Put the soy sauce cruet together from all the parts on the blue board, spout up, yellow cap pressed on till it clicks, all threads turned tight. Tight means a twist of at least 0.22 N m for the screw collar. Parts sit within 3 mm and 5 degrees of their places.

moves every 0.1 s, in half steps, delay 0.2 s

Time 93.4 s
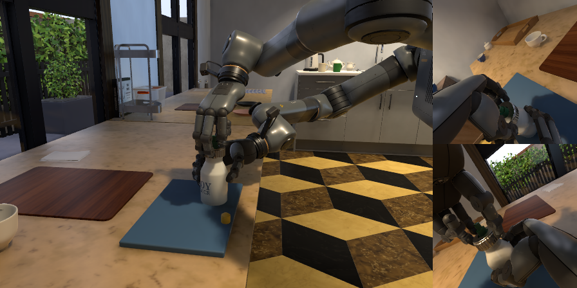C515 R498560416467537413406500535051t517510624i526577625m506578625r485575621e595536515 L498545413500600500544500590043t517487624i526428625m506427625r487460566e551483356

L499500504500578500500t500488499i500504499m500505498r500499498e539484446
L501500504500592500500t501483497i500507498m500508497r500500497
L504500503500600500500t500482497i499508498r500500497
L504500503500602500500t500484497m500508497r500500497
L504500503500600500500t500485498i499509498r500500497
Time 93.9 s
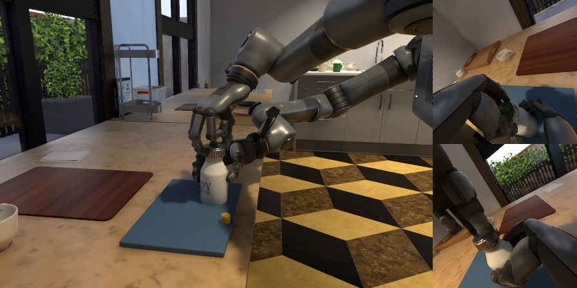C515 R498560416467537413406500535051t517510624i526577625m506578625r485575621e595535515 L499545413500600500586500550039t517484624i526429625m506428625r487459565e560481345

L504500503500600500500m500509497r500500497
L504500501500596500500r500500497
L502500498502588498500
L500500498502580498500r500499497
L500502498500576498500
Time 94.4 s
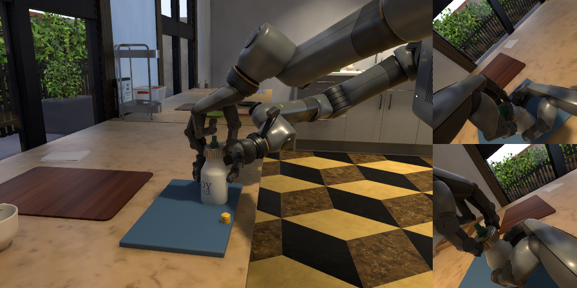C515 R498560416468537413406500535051t517510624i526577625m506578625r485575621e595536515 L500545414500600499592500461039t517483623i526429625m506428624r487460560e574478332

L500502498500574498500
L500502498500576498500r500499499e477496518
L501502496500578498500
L500502498498582498500e459524526
L501502496498590498500
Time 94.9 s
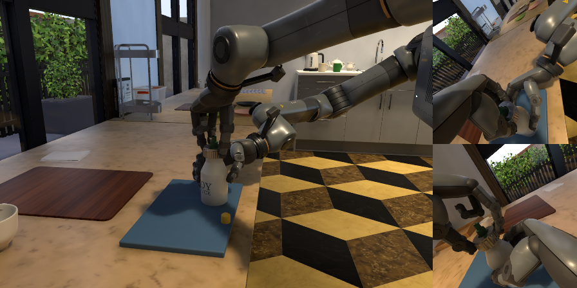C515 R498560415468537413406500535051t517510624i526577625m506578625r485575621e595536515 L500546414499600500543500410039t517483624i526429625m506428624r487458557e573477334

L501502496500596498500
L499502496500602498500e437526562
L499502496498596498500
L499502496498584498500
L499502496498562498500
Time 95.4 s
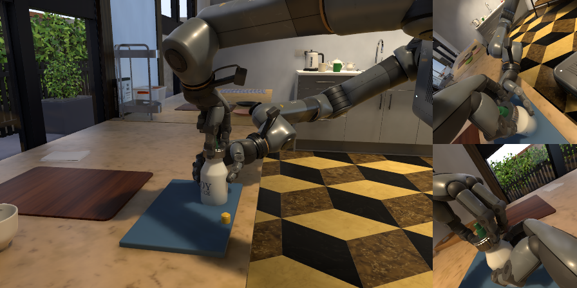C515 R498560415467537413406500535051t517510624i526577625m506578625r485575621e595536515 L500545413498600501461500408039t517484624i526429625m506428624r487458557e560483344

L498502498498530498500
hold
hold
L500502500498494498500t501491499i500505499m500505499
L500502500498488498500t500498500i500501500m500501500
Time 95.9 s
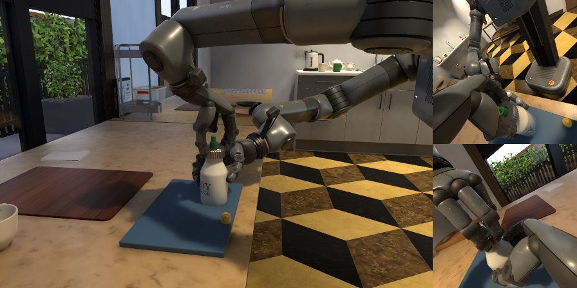C515 R498560415467537413406500535051t517510624i526577625m506578625r485575621e595536515 L500545413499600501424500435039t517484624i526429625m506428624r487458557e552487354

L500502500498482500500t500501500i500499500m500499500
L500502500500476500500t500501500i500498500m500499500
L502502502500460500500t501502500i500498500m500498500
L501500504500440500500t501502500i500497500m500498500e534482457
L499498504502420500500t501504500i501493500m500494500r500501503
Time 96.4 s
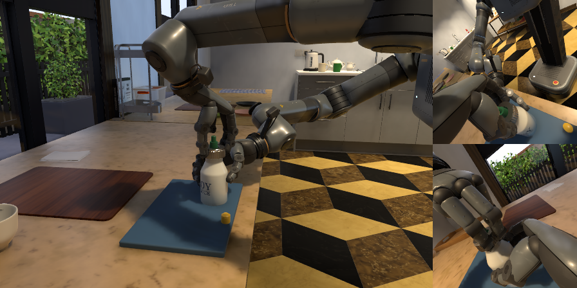C515 R498560415468537413406500535051t517510624i526577625m506578625r485575621e595536515 L500546413500600500433500426042t516485624i526428625m506426625r487458557e554486351

L499498504502408500500r500501505
L500500502502402500500t500501500r500501505
L500500502502404500500t500498500m500499500r500501506
Rt502529495 L500500502502412500500r500501505
L497500504502418500500
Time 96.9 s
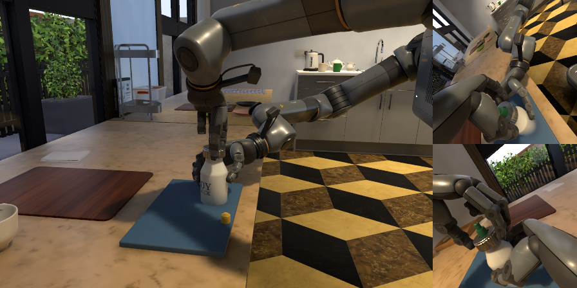C515 R498560415468537413406500535051t517510624i526577625m506578625r485575621e595535515 L500546413500600499501499400053t517489624i527421625m506420625r487459561e566481338

L497500504500424500500r500500502
L497498504502426502500
L497500504502426502500e507496497
L498502502502420500500
L495500503502408500500
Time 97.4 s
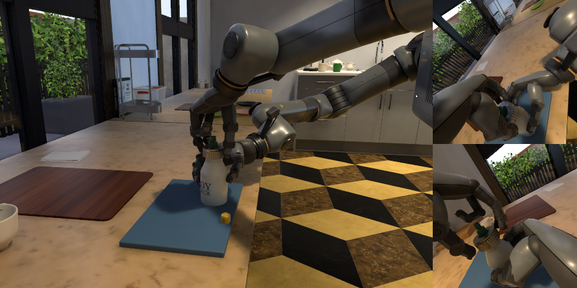C515 R498560415468537413406500535051t517510624i526577625m506578625r485575621e595536515 L500546414500600499570499428051t517487624i527420625m506420625r487460566e575478332

L494500501500400500500
L492498499500398502500
L494500499500398500500
L494500497500398500500e438510559
L494500497500398500500
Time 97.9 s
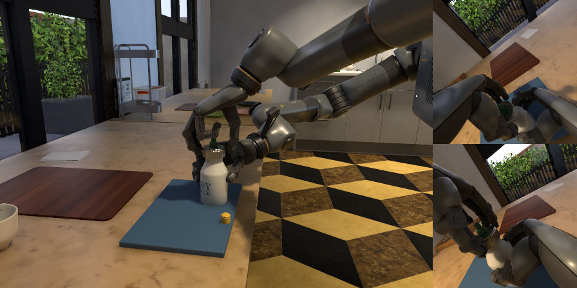C515 R498560415468537413406500535051t517510624i526577625m506578625r485575621e595536515 L499546414500600500600500505051t517487624i527420625m506420625r487460567e568480336

L496500497500398500500
L498502498498406498500
L498502498498420498500e464506557
L500502498498446498500
L500500500498474498500
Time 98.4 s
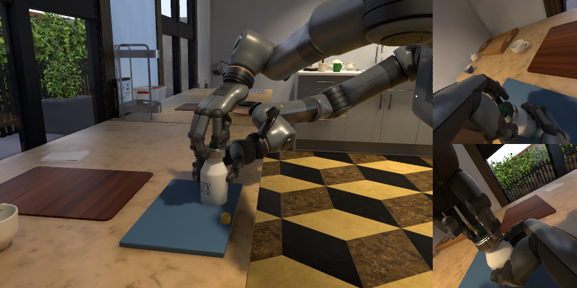C515 R498560415468537413406500535051t517510624i526577625m506578625r485575621e595536515 L498546413499600501556500583051t517487624i527420625m506420625r487460567e553485353

hold
L500500500500500500500
hold
hold
L498500500500504500500t500495500i500505500m500505500
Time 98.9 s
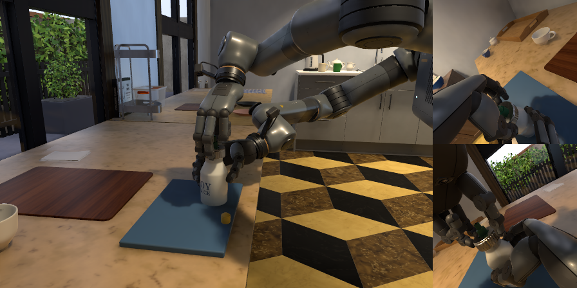C515 R498560415468537413406500535051t518510624i526577625m506578625r485575621e595536515 L499546413500600500534500594051t517487624i527420625m506420625r487460567e550485358

L498500500500508500500
L500500500500512498500t500495500i500505500m500505500
L500502500500514498500t500501500i500505500m500505500
Rt500529495i499484496m500492498 L500502500500516500500i500505500m500505500e505492493
L500500500500520500500i500505500m500502500
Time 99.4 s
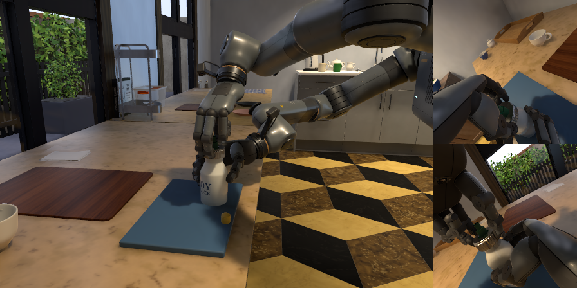C515 R498560415468537413406500535051t518510624i526577625m506578625r485575621e595536515 L499545413500600500539500592044t518485624i526425625m506424625r487460567e551484357

L500500502500538500500t499496500i500501500
L499500504500558500500t500488499i500503499m500503499r500500498
L499500504500580500500t501482497i500507498m500506498r500500497
L502500502500594500500t501482497i499509498m500508497
L502500502500602502500t501485498i499508499r500500497e562482433
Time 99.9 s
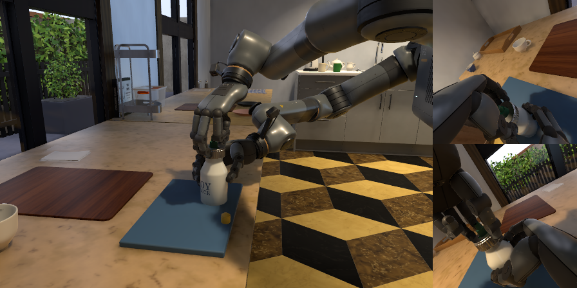C515 R498560416467537413406500535051t517510624i526577624m506577625r485575621e595536515 L499546413501600500565500576041t517485624i526428625m506427625r487460566e554483351

L504500503502604500500t501484497i499508498r500500497
L504500503500602500500r500500497
L504500503500602500500i499509498r500500497
L504500503502596500500
L504500503502588498500r500499497
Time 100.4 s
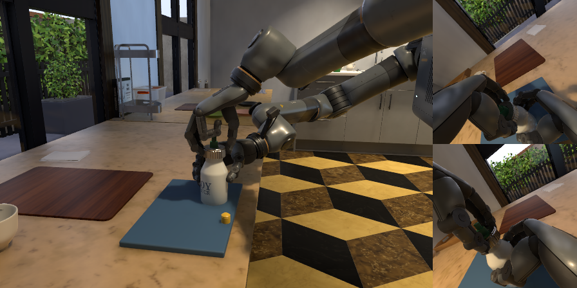C515 R498560416467537413406500535051t517510624i526577624m506577625r485575621e595535515 L499546414500600499600500495039t518483624i526428624m506427624r487460561e569479335

L502500500500582498500
L500502500500578500500
L500502498500576500500r500499499
L502502498498580500500
L502502500498582500500
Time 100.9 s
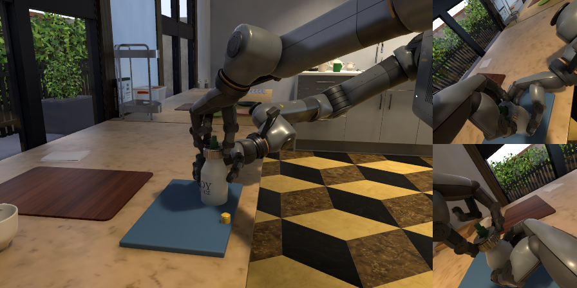C515 R498560416467537413406500535051t517510624i526577624m506577624r485575621e595536515 L500546414500600499565500424039t517483623i526428624m506427624r487459558e575477332

L502502500500586498500
L502502498500594498500
L502502498500602498500
L502502498498602500500
L501502496498596500500
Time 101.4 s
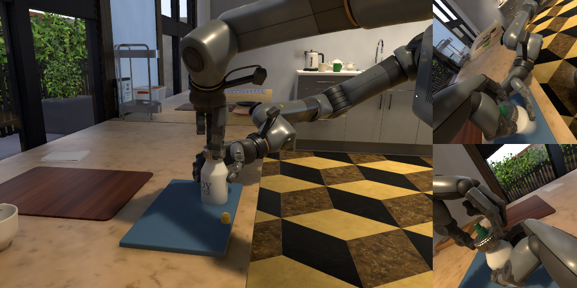C515 R498560416467537413406500535051t517510624i526577624m506577624r485575621e595536515 L500546414500600500492500400039t517483623i526428624m506427624r487458557e565481339

L501502496498582500500e453518561
L500502498498558500500
L500502498498528500500
hold
hold
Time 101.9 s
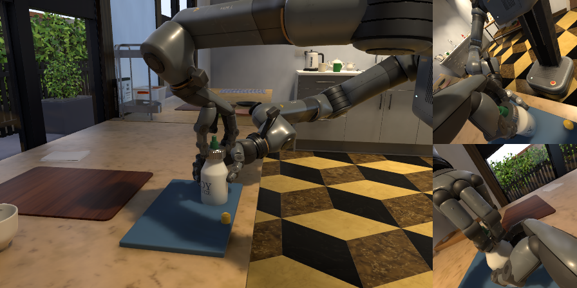C515 R498560416468537413406500535051t517510624i526577624m506577624r485575621e595536515 L500546413500600501424500435039t517484623i526429624m506428624r487458557e552487354

hold
L498502500498494500500t501490499i500504499m500504499
L498502500498488500500t500499500i500501500m500501500
L498502498500482502500t500501500i500499500m500499500
L498502498500474502500t500501500i500498500m500498500
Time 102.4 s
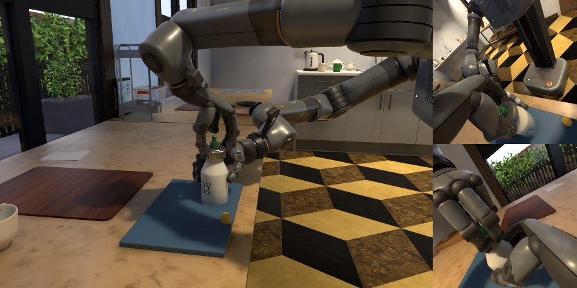C515 R498560416468537413406500535051t517510624i526577624m506577624r485575621e595536515 L500546413500600500422501437039t517484623i526429624m506428624r487458557e552488355

L498502500500458500500t501502500i500498500m500498500
L496500501500440500500t501502500i500498500m500498500e529482460
L498500502500420500500t500503500i501494500m500495500r500501503
L500500502500406500500t499501500m500495500r500501505
L500500502502402500500t499499500r500502506
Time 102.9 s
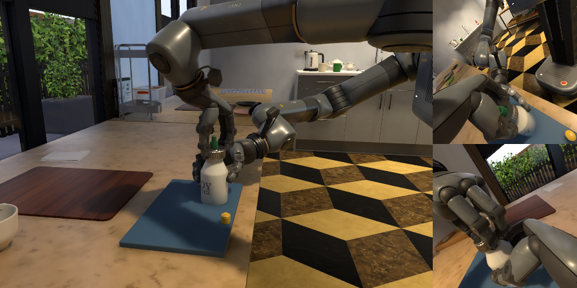C515 R498560416468537413406500535051t517510624i526577624m506577624r485575621e595535515 L500546413500600500447500415045t518487624i526426625m506425624r487458557e556486348

L498500502502402502500i500498500r500501506
L498500502500410502500t500499500
L497498504502418502500r500500503
L497500504502424502500
L498500502502426500500
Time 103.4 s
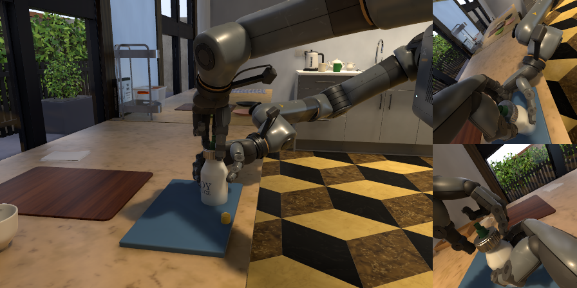C515 R498560416468537413406500535051t517510624i526577624m506577624r485575621e595535515 L500546413501600499531499405051t517487624i527420625m506420624r487460565e571479334

L498500502502424500500
L498500502502418500500e498500502
L498500502502410502500
L494498501500404502500
L494502499500398500500
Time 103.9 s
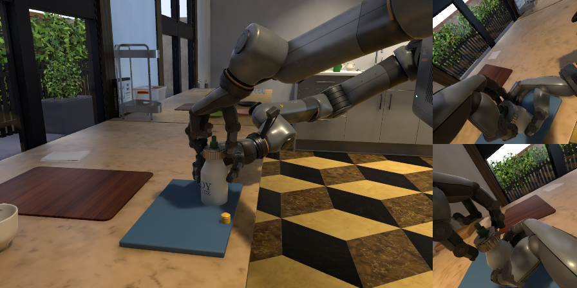C515 R498560416468537413406500535051t517510624i526577624m506577624r485575621e595535515 L500546414501600500586499449051t517487623i527420625m506420624r487460566e575478332

L494502499502396500500e441514547
L494500499500396500500
L496500497500396500500
L498502498500398498500
L498502498498404498500
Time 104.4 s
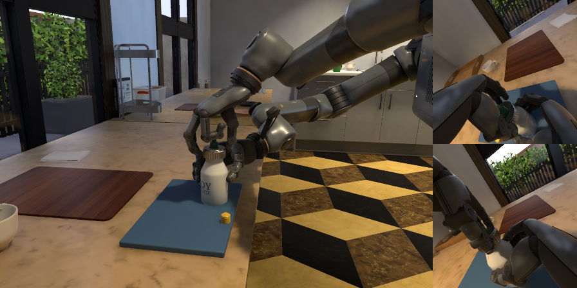C515 R498560416468537413406500535051t517510624i526577624m506577624r485575621e595535515 L499546413500600501592500539051t517487624i527420625m506420624r487460566e562482342

L498500498498418498500e462506561
L500500498498442498500
L500500500498472498500e488494524
hold
L500502500500500500500
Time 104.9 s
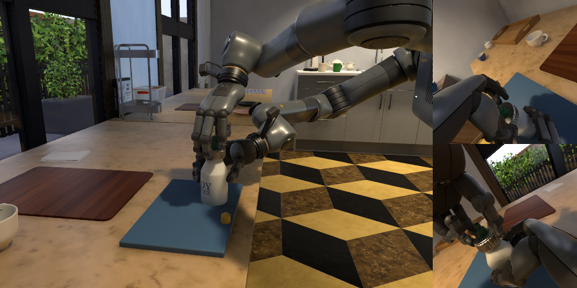C515 R498560416468537413406500535051t517510624i526577624m506577624r485575621e595536515 L499546413500600500537500593051t517487624i527420625m506420624r487460566e551485357

hold
hold
L498500500500504498500t500495500i500505500m500505500
L498500500500508498500
L500500500500510500500t500499500i500505500m500505500
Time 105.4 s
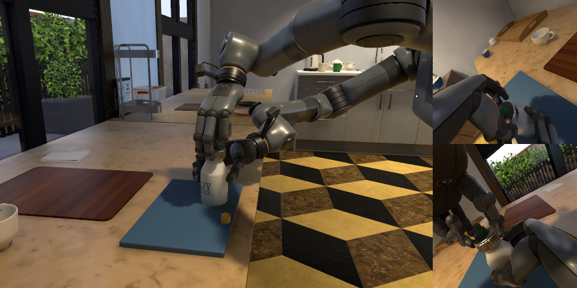C515 R498560416468537413406500535051t517510624i526577624m506577624r485575621e595535515 L499546413500600500534500594051t517487624i527420625m506420624r487460566e550484358

L500500500500514500500t500501500i500505500m500505500
L498500500500516500500i500505500m500505500
L500502502500520500500i500505500m500502500
L500502502500538500500i500505500m500499500
L499502504500558500500t500496500i500501500m500502500
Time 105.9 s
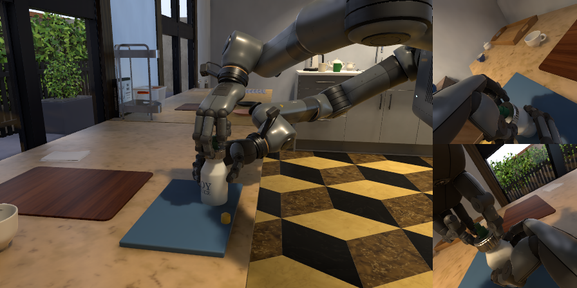C515 R498560416468537413406500535051t517510624i526577624m506577624r485575621e595535515 L499546413500600500544500590043t517487624i526428625m506427625r487460566e551484356

L500500502500576500500t501489499i500504499m500505499r500500498
L502500502500588500500t501483498i499507498m500508498r500500497e548484441
L502500502500594500500t501483497i499509498m500509497
L502500502500596500500t500482497i499511498m500510497r500500497
L502500502500596500500r500500497
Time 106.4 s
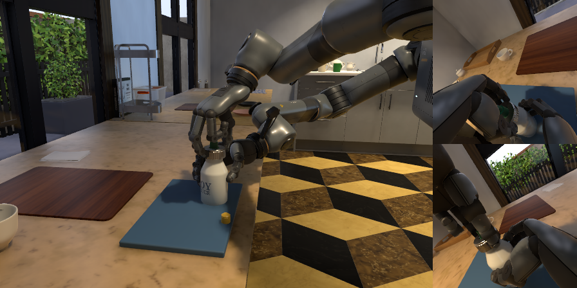C515 R498560416468537413406500535051t517510624i526577624m506577624r485575621e595535515 L499546413501600499586500551040t517484624i526429625m506428625r487460565e559482345

L504500503502594500500r500500497
L504500501502594500500t501483497r500500497
L502500500500590500500
L500502500500584500500r500499498
L500502498500576498500
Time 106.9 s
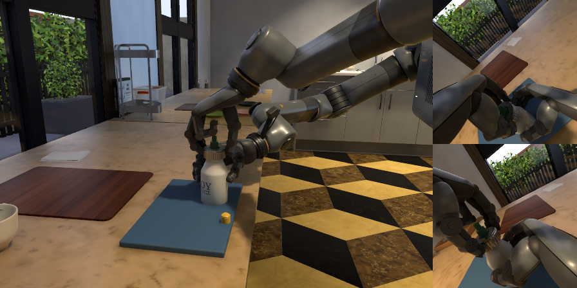C515 R498560416468537413406500535051t517510624i526577624m506577624r485575621e595536515 L499546414500600499594500466039t516484624i526429625m506428625r487460560e573479333

L500502498500574498500
L498502498500574498500r500499498e479494517
L498502498498574500500
L500502498498572500500
L500502498500568498500
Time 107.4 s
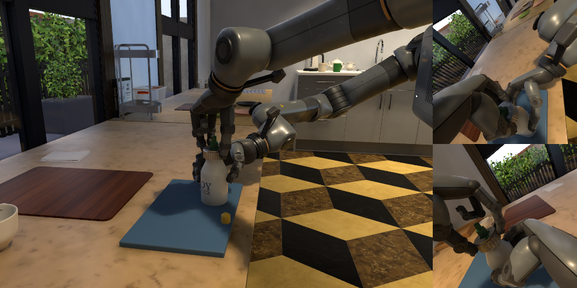C515 R498560416468537413406500535051t517510624i526577624m506577624r485575621e595536515 L500546414500600500547500412039t517484624i526429625m506428625r487459558e573477333

L498502498500564498500
L498502498498564500500
L498502498498564500500
L498502498498564498500e458512544
L499502496498562498500
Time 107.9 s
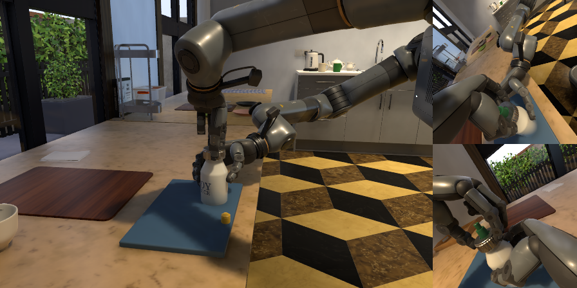C515 R498560416467537413406500535051t517510624i526577624m506577624r485575621e595536515 L500546414499600500487500401039t518484624i526429625m506429625r487458556e564481340

Ri500485498 L499502496498562500500
L499502496498550500500t496482497r500499500
R500500500500500500500 L498500500500480500500
L500500502t493482496
Rt499529495i499484497r500497500
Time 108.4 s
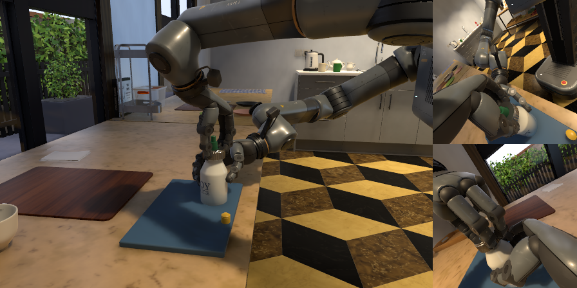C515 R498560416467537413407500536051t518510624i526577624m506577624r485574621e595536514 L500546413500600501438500422038t522484624i526429625m506429625r487458556e555484350

hold
hold
Lt499490499i500505499m500506499
Lt500499500i500501500m500501500
Lt500501500i500499500m500499500
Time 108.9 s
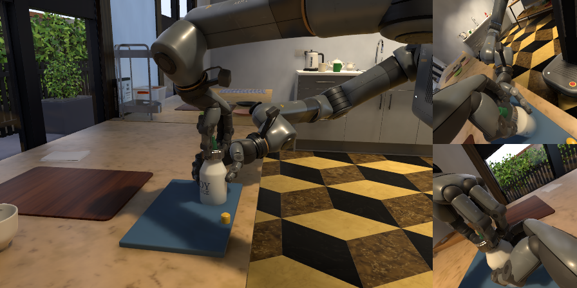C515 R498560416466537413407500536051t517510624i526577625m506578625r485575621e595536514 L500546414500600501452500412038t517484623i526430625m506428625r486457556e558484347

Lt499501500i500498500m500498500
Lt499502500i500498500m500498500
Lt499502500i500498500m500497500
Lt499505500i501491500m500494500r500501503
R500502500 Lt499503500r500502506
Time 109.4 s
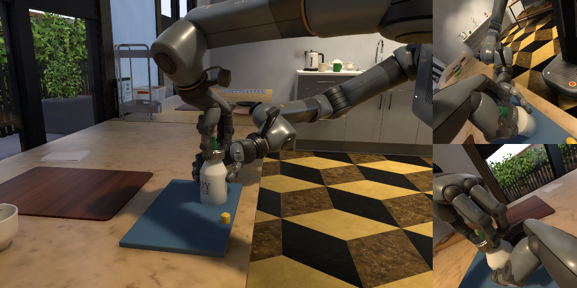C515 R498560416467537413407500536051t517510624i526577625m506578625r485575621e595536514 L500546413500600501452500412044t518487624i526427625m506426625r486457556e557484347

Lt499500500i501495500r500503507
Lt500497500r500501506
L500490500r500500504
L500470500
L500452498500494500500t500499500r500500502e509478495
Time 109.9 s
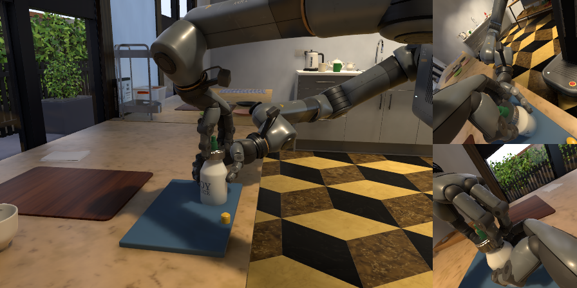C515 R498560416467537413407500536051t517510624i526577625m506578625r485575621e595536515 L500546414500600501452500412053t517489624i527419625m506420625r487460564e557484347

L501448496500482500500r500500501e516474487
L501452492500470500500e526476476
Rt502529495i499484497r500495499 L502458486500464500500
L504466476500462498500
L507478469500462498500
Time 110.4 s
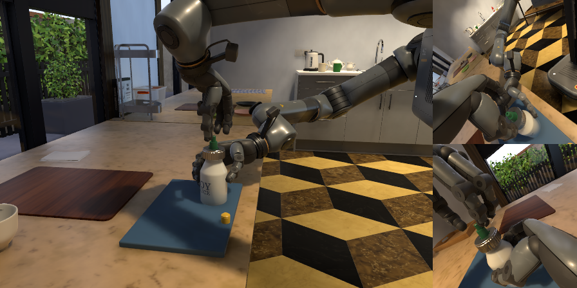C515 R498560416467537413407500535051t517510624i526577625m506578625r485575621e595536515 L500535413499600500463500407051t517487624i527419625m506420625r487460567e561479344

L508492463500462500500
L509506461500464500500
L509514461502464500500
L508520463500462500500
L508524467500462500500
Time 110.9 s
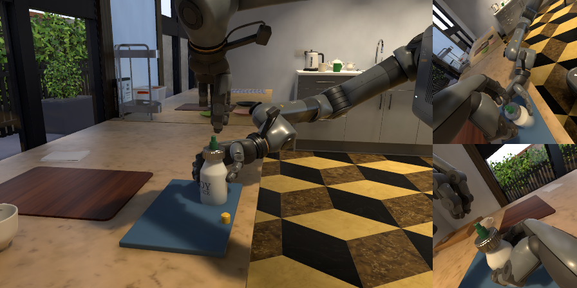C515 R498560416467537413406500535051t517510624i526577625m506578625r485575621e595536515 L502530404500600500497500400051t517487624i527419625m506420625r487460567e573475334

L507528471500462500500
L507532473500462500500
L506534477500462500500
L503536480500462500500
L503538482500462500500
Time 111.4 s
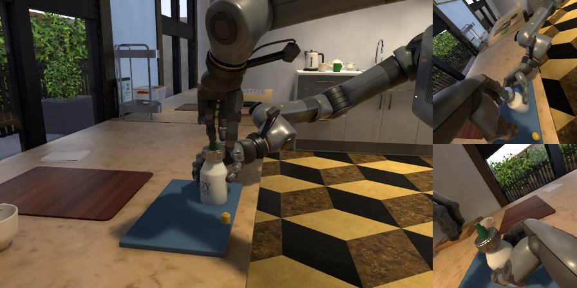C515 R498560416467537413406500535051t517510624i526577625m506578625r485575621e595536515 L504537396500600500533500406051t517487624i527419625m506420625r487460567e584473328

L502540486500462500500
L502542490500462500500
L503542492500462500500
L503542494500462500500
L500542498500464502500
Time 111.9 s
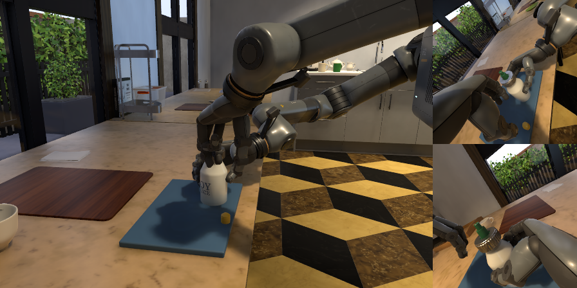C515 R498560416467537413407500535051t517510624i526577625m506578625r485575621e595536515 L505548391500600500564500423051t517487624i527419625m506420625r487460567e590473325

L500546500500466502500
L500550502502472500500
L500552502502486500500
L498542500
L500522500
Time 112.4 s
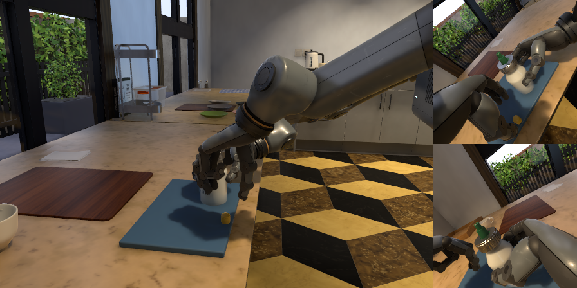C515 R498560416467537413407500535051t517510624i526577625m506578625r485575621e595536515 L505560390500600500585500447051t517487624i527419625m506420625r487460567e589475325

hold
hold
hold
hold
hold
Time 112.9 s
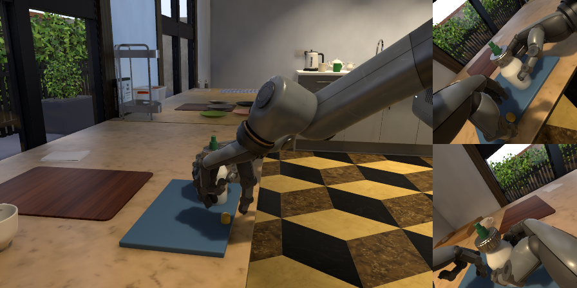C515 R498560416467537413407500535051t517510624i526577625m506578625r485575621e595536515 L505566391500600500586500448051t517487624i527419625m506420625r487460567e587477325

L500498500
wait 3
L497510495t500495500i500505500m500506500
L497520491
L499524494t500495500i499506500m500506500
L498518498t500496500i499506500m500506500
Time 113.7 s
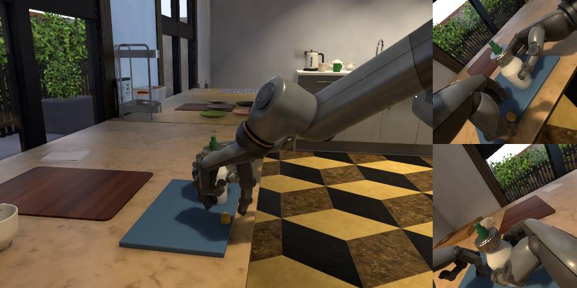C515 R498560416467537413407500536051t517510624i526577625m506578625r485575621e595536515 L505567390500600500586500448046t517485624i526422625m506423625r487460567e587477325

L500510500t500496500i499507500m500506500
Lt500496500i499507500m500506500
Lt500496500i499507499m500506499
Lt500496500i499507499m500506499
Lt500495500i499506500m500506500
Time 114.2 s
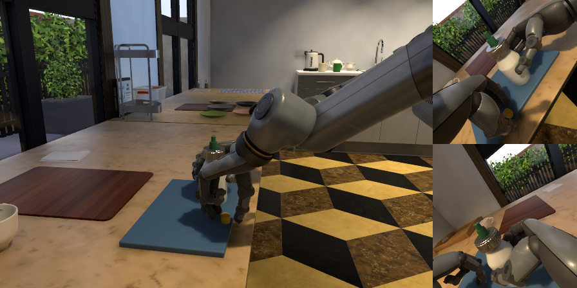C515 R498560416467537413407500536051t517510624i526577625m506578625r485575621e595536515 L505570389500600500586500448030t517479624i525432625m506432625r487460567e586479325

Lt500495500i500505500m500505500
Lt500495500i500505500m500505500
Lt500495500i499506500m500505500
Lt500495500m500505500
Lt500495500i499506500m500505500
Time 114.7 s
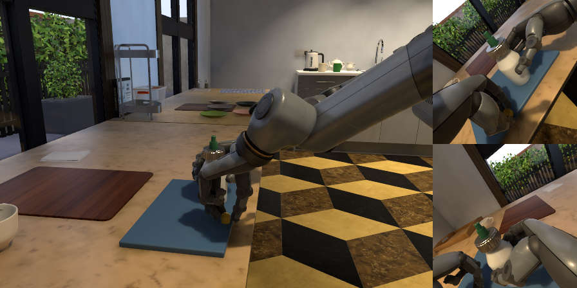C515 R498560416467537413407500536051t517510624i526577625m506578625r485575621e595536515 L505570389500600500586500448015t517472624i525441625m506441625r487460567e586479325

Lt500497499i500502499m500501499
Lt500493498i500503498m500502498r500500499
Lt501489497i500504498m500503498r500500497
L498498500t501488497i500505498m500505498
L498480500i499506498r500500497
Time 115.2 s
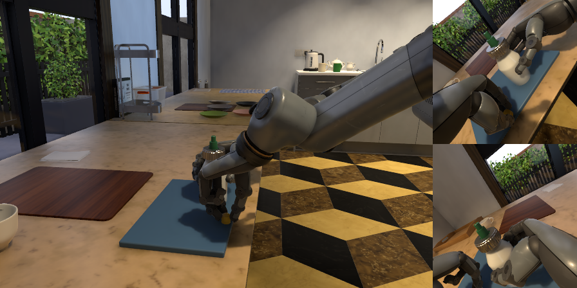C515 R498560416467537413407500536051t517510624i526577625m506578625r485575621e595536515 L505570389500600500586500448010t517470624i524444625m506443624r487460566e586479325

L498456500m500506498r500500497
L500426502r500500497
L499408506r500500497
L497400520
L494402536r500499497
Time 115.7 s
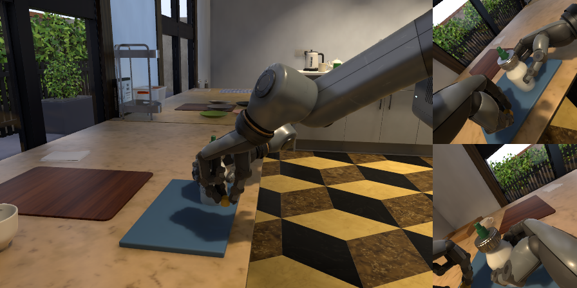C515 R498560416467537413407500535051t517510624i526577625m506578625r485575621e595536515 L505558389500600500586500448009t517469624i524444625m506444625r487460561e589476325

L489412553
L487424569
L483434578r500499499
L483448578e443506525
L486480559
